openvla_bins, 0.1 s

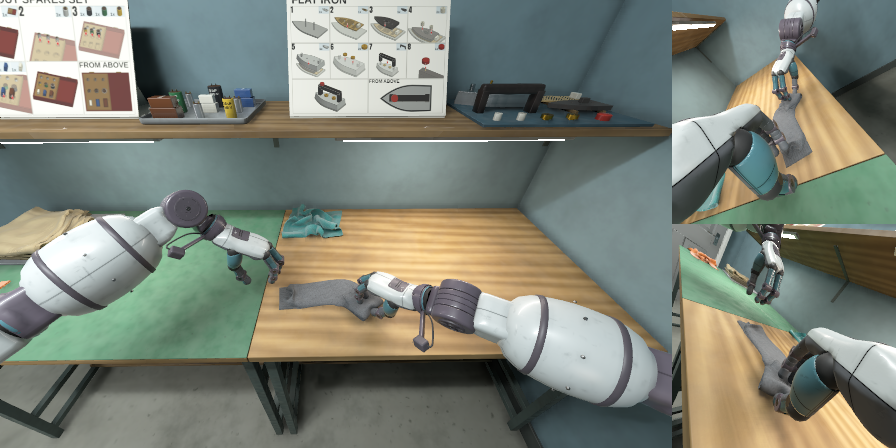R 91 221 694, -26 59 77, -66 -69 30, 27, tips 22 35 152, 30 82 154, 6 83 154. L -207 143 680, 3 79 61, -99 12 -10, 44, tips 21 -26 153, 30 -91 155, 6 -90 155. Base. Head 0 37. Camera 1403, 0 -80 -60

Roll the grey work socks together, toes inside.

128 128 129 128 128 128 44 128 130 128 128 127 128 128 127 128 128 128 128 128 128 128 96 128 128 128 128 128 128 128 128 128 128 128 128 128 128
